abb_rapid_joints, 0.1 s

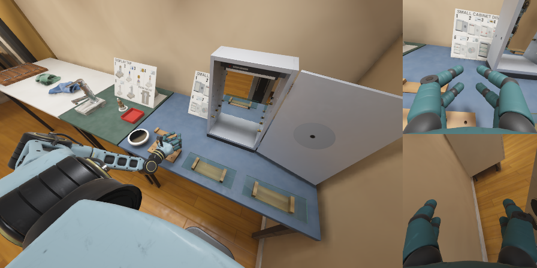R joints -10 5 -34 33 18 -87 -51, -76 -238 616, -89 -22 -40, -1 89 -46, 112, tips 19 -66 131, 19 66 131, -19 66 131, -19 -66 131. L joints -6 76 -53 107 109 54 58, 454 390 912, 99 6 -16, 8 -99 12, 22, tips 19 19 131, 19 -19 131, -19 -19 131, -19 19 131. Torso joints 782. Base. Camera 118 40 1479, 57 33 -76, 50 -87 0
T_ROB_R: MoveAbsJ [-9.5,5.3,-34.1,33.4,18.4,-87.2,-51.2], vmax, fine, tool0;
T_ROB_R: g_MoveTo 111.7;
T_ROB_R: Set_thumb [18.6,-65.9,131.2];
T_ROB_R: Set_index [18.6,65.7,131.2];
T_ROB_R: Set_middle [-18.6,65.7,131.2];
T_ROB_R: Set_ring [-18.6,-65.7,131.2];
T_ROB_L: MoveAbsJ [-5.9,75.7,-52.6,107.5,108.8,54.1,58.0], vmax, fine, tool0;
T_ROB_L: g_MoveTo 21.7;
T_ROB_L: Set_thumb [18.6,19.2,130.6];
T_ROB_L: Set_index [18.6,-18.7,130.8];
T_ROB_L: Set_middle [-18.6,-18.8,131.0];
T_ROB_L: Set_ring [-18.6,19.2,130.8];
Set_torso [781.8];
Set_base [0.0,0.0,0.0];

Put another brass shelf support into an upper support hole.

T_ROB_L: MoveAbsJ [-9.1,74.8,-55.1,99.9,101.9,57.2,61.7], vmax, fine, tool0;
T_ROB_L: g_MoveTo 22.1;
T_ROB_L: Set_index [18.6,-19.5,130.3];
T_ROB_L: Set_middle [-18.6,-18.9,131.0];
T_ROB_L: Set_ring [-18.6,19.3,130.9];
